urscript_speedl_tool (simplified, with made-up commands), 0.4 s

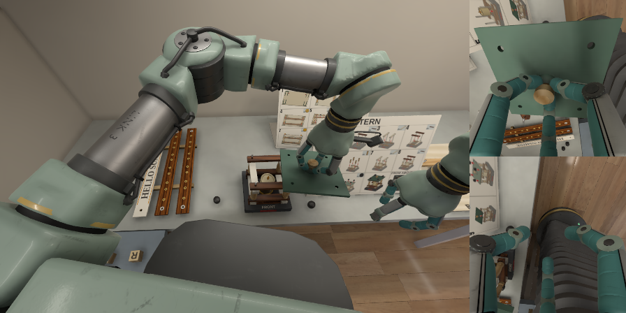R 386 426 165, 0 100 -1, -26 -1 -96, 53, tips 0 -35 147, 30 17 147, -30 17 147. L 215 383 279, 0 100 0, 32 0 -95, 16, tips 0 12 145, 15 -8 146, -17 -7 146. Base. Head 8 50. Camera 1425, 0 77 63, 100 0 0

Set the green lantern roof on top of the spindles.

right: speedl(in_tool([-0.002, 0.000, 0.000, 0.00, 0.00, 0.00]), a=5)
right: rq_move(159)
right: set_thumb([0.000, 0.000, 0.000])
right: set_index([0.000, 0.000, 0.000])
right: set_middle([0.000, 0.000, 0.000])
left: speedl(in_tool([0.005, 0.001, 0.014, -0.01, 0.00, 0.01]), a=5)
left: rq_move(254)
left: set_thumb([0.000, 0.000, 0.000])
left: set_index([0.000, 0.000, 0.000])
left: set_middle([0.003, -0.003, 0.000])
set_base([0.000, 0.000, 0.000])
set_head([0.00, 0.00])
